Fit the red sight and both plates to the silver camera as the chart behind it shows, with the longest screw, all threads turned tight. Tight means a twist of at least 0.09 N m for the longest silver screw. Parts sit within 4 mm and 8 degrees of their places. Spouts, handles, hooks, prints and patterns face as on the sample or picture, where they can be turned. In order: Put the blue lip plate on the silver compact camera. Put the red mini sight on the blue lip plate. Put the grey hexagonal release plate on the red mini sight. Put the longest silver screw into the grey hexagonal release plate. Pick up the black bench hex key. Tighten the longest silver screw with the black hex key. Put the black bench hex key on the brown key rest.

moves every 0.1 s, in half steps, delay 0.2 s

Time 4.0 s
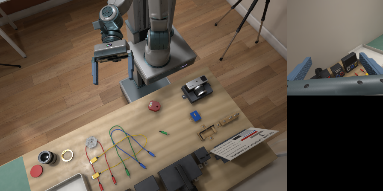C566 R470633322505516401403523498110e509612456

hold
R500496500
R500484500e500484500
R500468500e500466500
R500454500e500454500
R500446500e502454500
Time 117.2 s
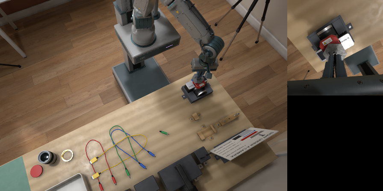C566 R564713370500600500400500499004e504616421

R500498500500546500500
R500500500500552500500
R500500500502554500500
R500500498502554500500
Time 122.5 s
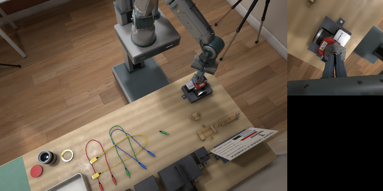C566 R564713370500600501411500546004e505615422

R500500500500554500500
R500502500500548500500
R500502502502538500500
R500504500502518500500
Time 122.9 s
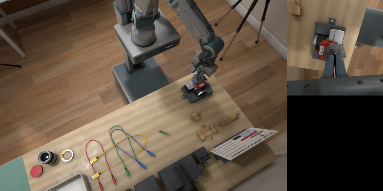C566 R564713370500600500436500576004e507615424

R500506500500498500500
R500506500500484500500
R500506500500478500500
R500506500500476500500
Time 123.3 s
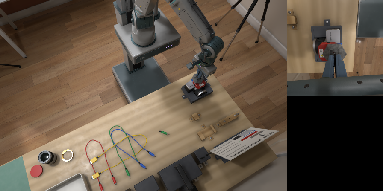C566 R564713371500600500448500586004e507615425

R500506500500476500500
R500506500500476500500
R500506500500476500500
R500506500500476500500
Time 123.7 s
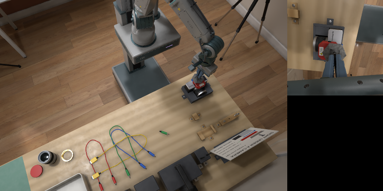C566 R564713371500600500436500577004e507615424

R500506500500476500500
R500506498500476500500
R500506498500478500500
R500506498500478500500
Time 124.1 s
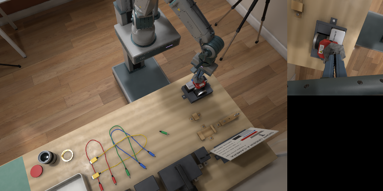C566 R563713371500600500425500566004e506615424

R502506498500476500500
R502506500500476498500
R502506500500476498500
R500506500500476500500
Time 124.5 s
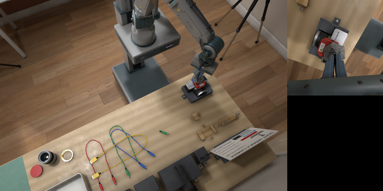C566 R563713371499600500415499552004e506615423

R500506500500476500500
R500506500500476500500
R500506500500476498500
R502506500500476500500
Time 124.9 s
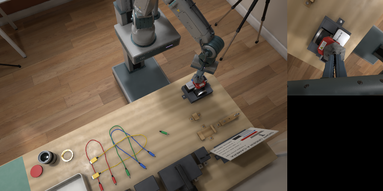C566 R563713371500600500408500540004e505615422

R502506500500476500500
R502506500500476500500
R500506500500476498500
R500506498500476498500
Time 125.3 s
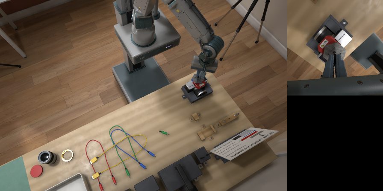C566 R563713371499600500403500525004e505616422

R500506498500476500500
R500506498500478500500
R500506500500480500500
R500508500500484500500
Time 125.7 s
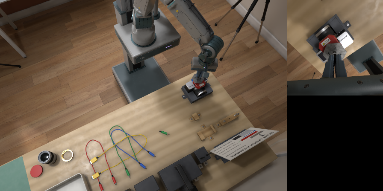C566 R563713371500600500400500509004e504616421

R502508500500488500500
hold
hold
R502506500
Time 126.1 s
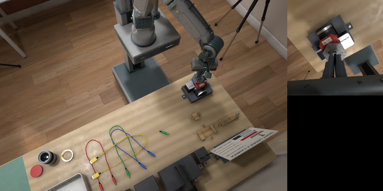C566 R563713371500600500400500499004e503616421

R502502500500504500500
R500500500502518500500
R500498500502532500500
R500498498500544500500
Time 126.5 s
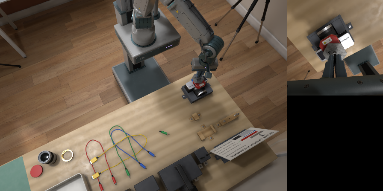C566 R564713371500600500400500501004e503616421

R500500498500552500500
R500500500500554500500
R500500500500554500500
R500500500500554500500
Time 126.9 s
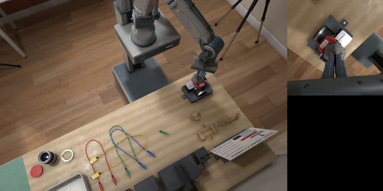C566 R564713370500600500407500537004e505615422

R500500498502554500500
R500500498502554500500
R500500500500554502500
R500502500500548502500
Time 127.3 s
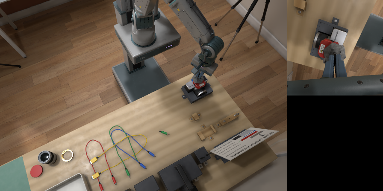C566 R564713370500600500425500566004e506615424

R500502500500538500500
R500504498500518500500
R500504500500498500500
R498506500500484500500
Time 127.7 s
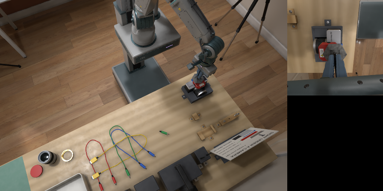C566 R564713370500600500449500586004e508615425

R498506500500478500500
R500506500500476500500
R500506500500476500500
R500506500500476500500
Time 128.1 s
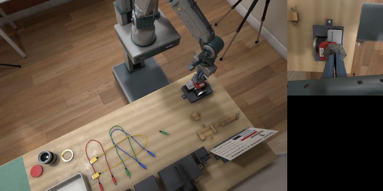C566 R564713370500600500441500580004e507615425

R500506500500478500500
R500506500502478500500
R500506500502476500500
R500506500500476500500
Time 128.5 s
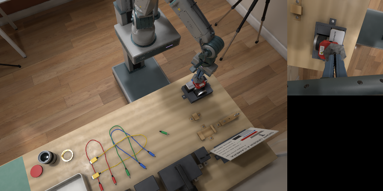C566 R564713370500600500429500571004e507615424

R498506500500476500500
R498506500500476500500
R498506500500476500500
R500506500500476500500
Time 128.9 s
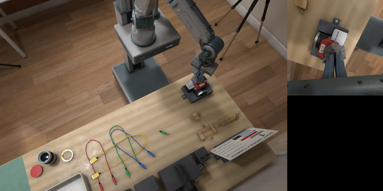C566 R564713370500600500419500558004e506615423

R500506500500476500500
R500506500500476500500
R500506500500476500500
R500506500502476500500
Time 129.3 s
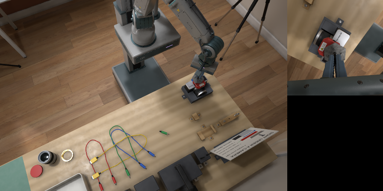C566 R564713370500600500411500545004e506615423

R500506500502476500500
R500506500500476500500
R500506500500476500500
R500506500500476500500
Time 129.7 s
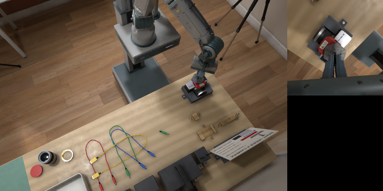C566 R563713370500600500405500530004e505615422

R500506500500478500500
R500506500500478500500
R500506500500476500500
R500506500500476500500
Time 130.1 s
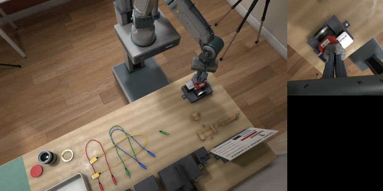C566 R563713370500600500401500515004e504616421

R500506500500478500500
R500508500500484500500
R500508500502490500500
hold
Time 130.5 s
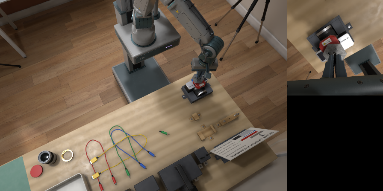C566 R563713370500600500400500501004e504616421

hold
R500506500
R500502500500502500500
R500500500500516500500
R500498500500532500500
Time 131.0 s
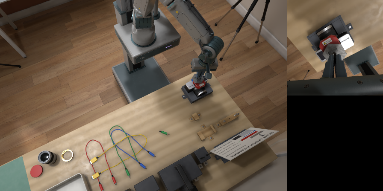C566 R563713370500600500400500498004e503616421

R500498502500546500500
R500500500500552500500
R502500500500554500500
R502500500502554500500
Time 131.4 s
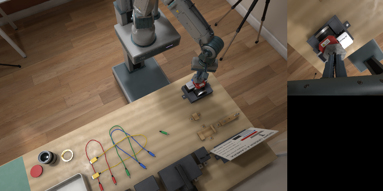C566 R563713370500600500403500524004e505615422

R500498500502554500500
R500500500500554502500
R500500500500554502500
R502500500500554500500
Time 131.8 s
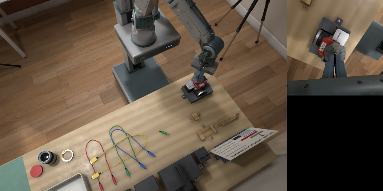C566 R564713370500600500416500555004e506615423

R500502500500548500500
R500504500500538500500
R500504500502516500500
R500504500502498500500
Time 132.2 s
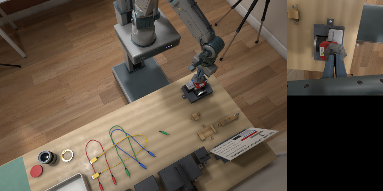C566 R564713370500600500442500582004e508615425

R500506500500484500500
R500506500500480500500
R500506500500476500500
R500506500500476500500
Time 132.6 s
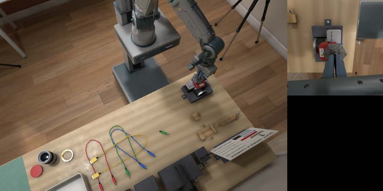C566 R564713370500600500444500583004e508615424

R500506500500476500500
R500506500500476500500
R502506500500476500500
R502506500500476498500
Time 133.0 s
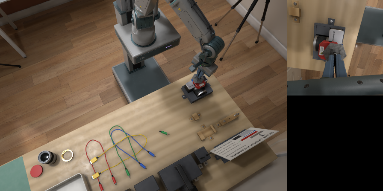C566 R564713370500600500431500573004e507615424

R502506500500476498500
R500506500500476500500
R500506500500476500500
R500506500500478500500
